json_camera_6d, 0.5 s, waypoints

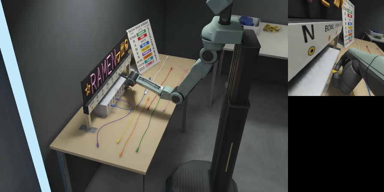R -139 -67 2489, -40 63 66, 33 -58 75, 0, tips 21 43 129, 25 66 132, 8 54 76, -14 52 68. Base. Camera 2305, 0 -81 -59
{"arm": {"position": [-0.139, -0.067, 2.489], "rotation": [-0.857, -0.515, -0.024, 0.327, -0.577, 0.748], "gripper": 0.000, "thumb": [0.021, 0.043, 0.129], "index": [0.025, 0.066, 0.132], "middle": [0.008, 0.054, 0.076], "ring": [-0.014, 0.052, 0.068]}, "base": [0.000, 0.000, 0.000]}

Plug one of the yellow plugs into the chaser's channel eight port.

{"arm": {"position": [-0.139, -0.067, 2.489], "rotation": [-0.856, -0.516, -0.028, 0.324, -0.578, 0.749], "gripper": 0.000, "thumb": [0.022, 0.045, 0.128], "index": [0.025, 0.065, 0.131], "middle": [0.008, 0.054, 0.076], "ring": [-0.014, 0.052, 0.067]}, "base": [0.000, 0.000, 0.000]}
